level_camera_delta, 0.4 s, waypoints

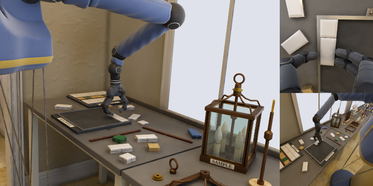R -110 513 1695, 6 100 5, -80 7 -60, 47, tips 0 -35 158, 15 34 160, -15 34 160. Base. Camera 553, 1 22 98, 100 -6 0

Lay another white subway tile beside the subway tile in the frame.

R524481512499530502501t500500500i500500500m500500500 B500500500
